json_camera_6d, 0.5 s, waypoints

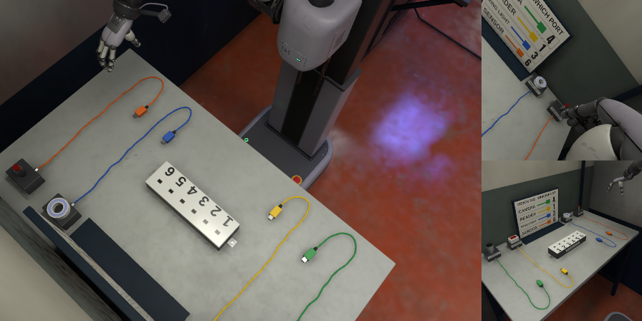R -295 -263 1127, -5 39 92, -66 68 -33, 81, tips 13 -10 103, 18 89 104, 3 90 105, -11 90 102. Base. Camera 1281, 6 -39 -92
{"arm": {"position": [-0.295, -0.263, 1.127], "rotation": [0.753, 0.619, -0.223, -0.656, 0.680, -0.327], "gripper": 0.081, "thumb": [0.013, -0.010, 0.103], "index": [0.018, 0.089, 0.104], "middle": [0.003, 0.090, 0.105], "ring": [-0.011, 0.090, 0.102]}, "base": [0.000, 0.000, 0.000]}

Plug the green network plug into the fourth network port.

{"arm": {"position": [-0.291, -0.261, 1.124], "rotation": [0.753, 0.621, -0.218, -0.656, 0.680, -0.328], "gripper": 0.081, "thumb": [0.013, -0.010, 0.103], "index": [0.018, 0.089, 0.104], "middle": [0.003, 0.090, 0.105], "ring": [-0.011, 0.090, 0.102]}, "base": [0.004, 0.101, 0.000]}
